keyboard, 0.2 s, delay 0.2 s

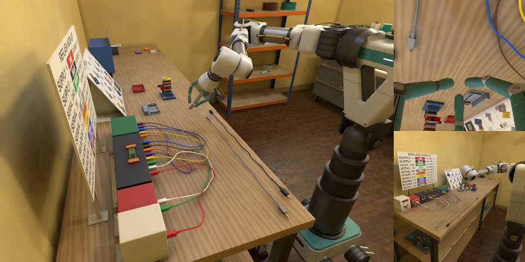R -20 460 972, -42 80 43, -90 -31 -30, 20, tips 0 -16 200, 15 8 200, -14 8 200. Base. Camera 567, 0 53 85, 100 0 0

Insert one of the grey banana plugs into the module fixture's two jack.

> d19 f11 w12 k2 e7 l1
